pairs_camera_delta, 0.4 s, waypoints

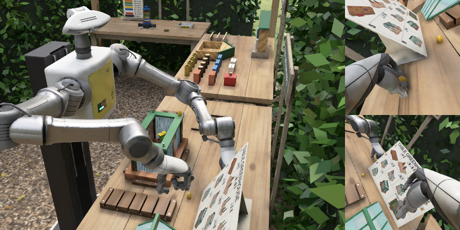R 7 227 1008, 1 87 49, 97 -13 22, 19, tips 16 26 122, 17 76 123, 7 47 80, -11 44 71. L 221 278 1388, 1 88 48, -19 -47 86, 2, tips 18 -37 122, 19 -65 123, 7 -47 76, -11 -43 68. Base. Camera 926, -1 -88 -48

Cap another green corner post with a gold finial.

R: position x=+0 y=+0 z=+0 grip=-1 thumb thumb_x=+0 thumb_y=+1 thumb_z=+0 index index_x=+0 index_y=+0 index_z=+0 middle middle_x=+0 middle_y=+0 middle_z=-1 ring ring_x=+0 ring_y=+0 ring_z=+0 | L: position x=-16 y=-54 z=-28 rotation rx=+0.4 ry=-0.5 rz=-0.3 grip=-2 thumb thumb_x=+1 thumb_y=-13 thumb_z=-4 index index_x=+2 index_y=+13 index_z=-6 middle middle_x=+0 middle_y=+0 middle_z=-5 ring ring_x=+0 ring_y=-1 ring_z=-5 | base forward=+0 left=+0 turn_left=+0.0
